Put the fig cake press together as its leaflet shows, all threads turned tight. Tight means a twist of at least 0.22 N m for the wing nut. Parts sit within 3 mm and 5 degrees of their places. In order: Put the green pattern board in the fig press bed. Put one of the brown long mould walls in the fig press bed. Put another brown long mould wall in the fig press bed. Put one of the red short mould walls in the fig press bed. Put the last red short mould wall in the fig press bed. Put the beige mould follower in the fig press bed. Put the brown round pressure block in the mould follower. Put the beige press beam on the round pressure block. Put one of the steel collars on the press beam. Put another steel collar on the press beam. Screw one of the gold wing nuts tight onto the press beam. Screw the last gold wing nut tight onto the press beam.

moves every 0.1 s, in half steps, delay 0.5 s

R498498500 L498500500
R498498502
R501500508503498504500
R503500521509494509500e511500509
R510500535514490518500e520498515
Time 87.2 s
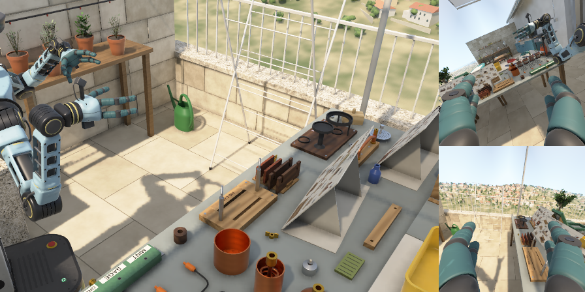C532 R430638531568507573573489433112t519434631i519566631m481566631r481434631e373707497 L369660645562507422426539445111t519566631i519434631m481434631r481566631e279707700

R514500552519486527500e528494520
R517500571522484535500e535490525
R517500589525480543500e542488532
R515498605526478550500e548484538 L496498501
R509496622525476558500e553478543
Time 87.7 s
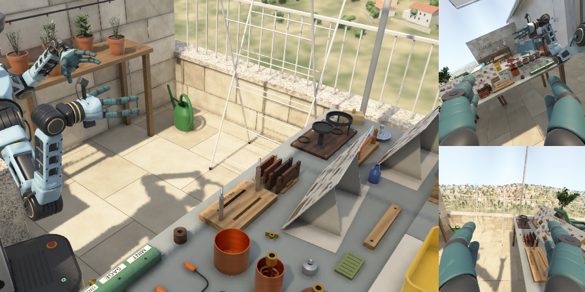C532 R431638534566507575575496435112t519434631i519566631m481566631r481434631e374707499 L369660645562507422426539445111t519566631i519434631m481434631r481566631e280707700

R503494637522476565500e557470547
R495496651517478571500e558462550
R484496657511482576500e558454554
R474500662504486579500e556446553
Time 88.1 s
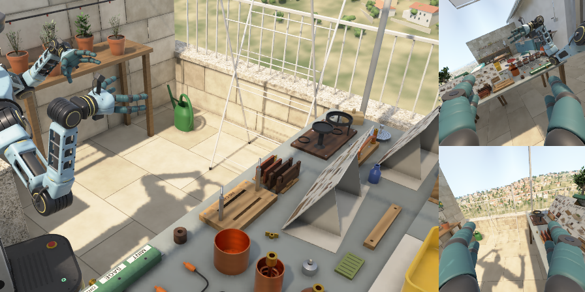C532 R434638548554511583580524445112t519434631i519566631m481566631r481434631e381705503 L369660645562507422426539445111t519566631i519434631m481434631r481566631e280707700

R465506663496492580500
R460514658488500579500
R455524650482510576500e542426550
R457534636477522572500e535424545
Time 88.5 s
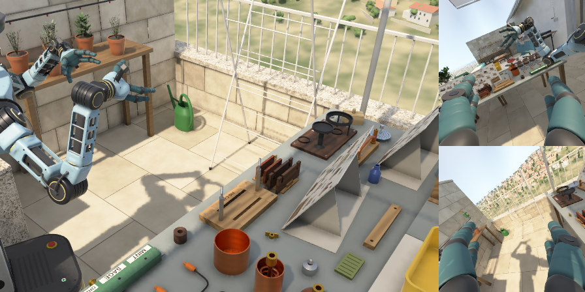C532 R434638574536521591568561459112t519434631i519566631m481566631r481434631e391699512 L369659645562507422426539445111t519566631i519434631m481434631r481566631e279707700

R461542618474532565500e528418538
R471550599472542559500e521414529
R482554578471550553500e515414526
R497558558474556545500e507418521 Le502498500
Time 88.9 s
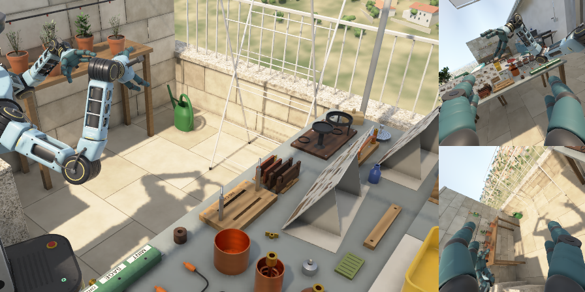C532 R428641602520540590533583456112t519434631i519566631m481566631r481434631e400687521 L369660645562507422426539445111t519566631i519434631m481434631r481566631e279707700

R509556537477562537500e502424514
R520552521480564530500e499430512
R528546505483564522500e495432509 L498500498
R533538494488562517500e493440507
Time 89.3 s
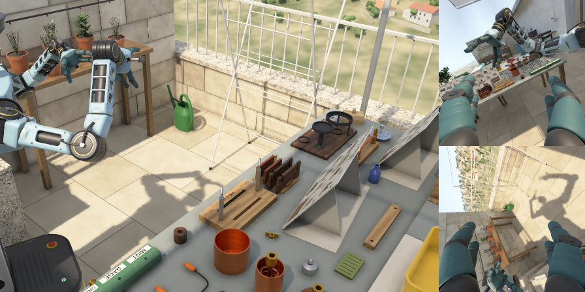C532 R423650621520561576489579439112t519434631i519566631m481566631r481434631e404672527 L369660645562507422426539445111t519566631i519434631m481434631r481566631e279707700

R536530486491556511500e492448503
R534522482493548507500e492456503
R529516481496540503500e492466501
R522510485498530502500e494476501
